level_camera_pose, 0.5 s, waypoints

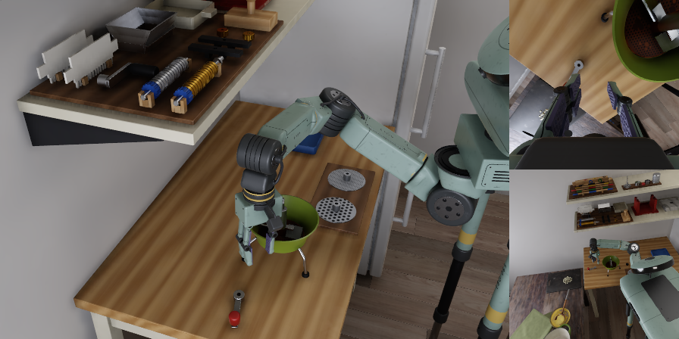R 9 798 839, -1 100 0, 90 1 44, 44. Base. Camera 945, 0 57 82, 100 0 0
R502700460499600500590501544044 B500500500

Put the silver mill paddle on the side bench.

R514681479500600500548500588044
